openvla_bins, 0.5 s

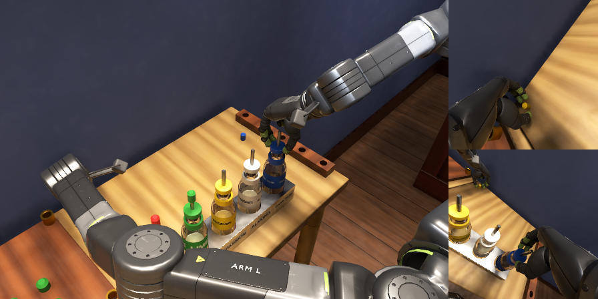R 117 -12 871, -1 72 69, -73 -48 49, 25, tips 14 26 124, 24 66 125, 6 66 125, -10 43 56, -22 42 51. L -323 125 966, 0 73 68, 38 63 -68, 27, tips 15 -26 124, 23 -67 125, 6 -68 125, -10 -40 66, -22 -39 60. Base. Camera 775, 0 -73 -69

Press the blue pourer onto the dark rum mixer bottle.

128 127 126 128 128 128 76 126 108 134 130 140 131 128 139 132 128 128 128 128 128 128 128 128 129 128 128 128 39 128 123 128 128 134 128 128 133 128 128 128 128 128 128 128 128 128 128
